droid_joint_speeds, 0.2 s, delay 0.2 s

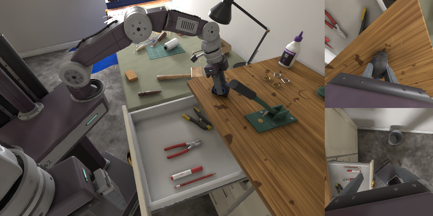R joints -5 28 59 0 93 34, 475 -146 371, 0 0 -100, -48 -88 0, 110. L joints 38 57 54 18 53 129, 557 492 172, 37 -3 -93, 8 100 0, 32. Torso joints 644. Camera 627 -108 680, -38 56 -73, 88 47 -9

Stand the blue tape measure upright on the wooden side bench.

[0.00, 0.01, -0.01, 0.00, 0.01, 0.00, 0.00, -0.01, 0.01, 0.00, 0.00, -0.02, 0.00, 0.80, 0.000]
